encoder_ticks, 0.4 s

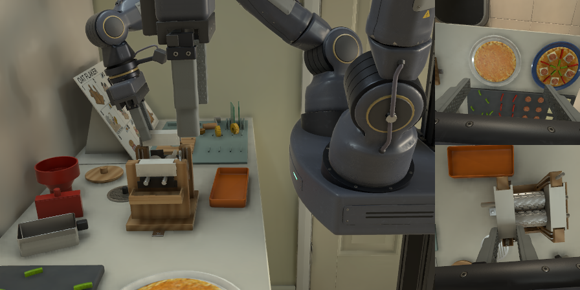R joints -20 57 12 67 -20 81 39, 489 18 1010, -27 -1 -96, 0 100 -1, 25. L joints -4 -1 -30 90 -18 82 -25, 338 451 1180, 0 0 -100, 0 100 0, 110. Torso joints 578. Base. Camera 288 909 1304, 5 -94 -34, -100 -4 -4
1821,2695,2184,2811,1822,2974,2488,25,2006,2040,1706,3068,1838,2983,1761,110,578,0,0,2048

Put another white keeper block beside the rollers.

1822,2692,2184,2814,1822,2974,2487,22,2006,2040,1706,3067,1838,2983,1761,110,578,0,0,2048
